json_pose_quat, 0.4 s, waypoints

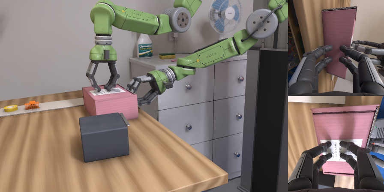R 635 -187 98, 11 -1 -99, -99 11 -11, 20, tips 18 -19 147, 18 17 146, -18 18 146, -18 -19 146. L 532 -162 51, 93 -11 -34, 34 -3 94, 17, tips 18 16 146, 18 -16 147, -18 -17 147, -18 17 146. Base. Camera 959 686 310, -47 -84 -27, -86 50 -5
{"right": {"position": [0.635, -0.187, 0.098], "rotation": [0.038, -0.665, 0.745, -0.040], "gripper": 0.020, "thumb": [0.018, -0.019, 0.147], "index": [0.018, 0.017, 0.146], "middle": [-0.018, 0.018, 0.146], "ring": [-0.018, -0.019, 0.146]}, "left": {"position": [0.532, -0.162, 0.051], "rotation": [0.430, 0.611, 0.546, 0.379], "gripper": 0.017, "thumb": [0.018, 0.016, 0.146], "index": [0.018, -0.016, 0.147], "middle": [-0.018, -0.017, 0.147], "ring": [-0.018, 0.017, 0.146]}, "base": [0.000, 0.000, 0.000]}

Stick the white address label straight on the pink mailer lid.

{"right": {"position": [0.593, -0.182, 0.096], "rotation": [0.035, -0.665, 0.745, -0.038], "gripper": 0.023, "index": [0.018, 0.020, 0.147], "middle": [-0.018, 0.020, 0.146]}, "left": {"rotation": [0.429, 0.611, 0.546, 0.379], "ring": [-0.018, 0.016, 0.146]}}
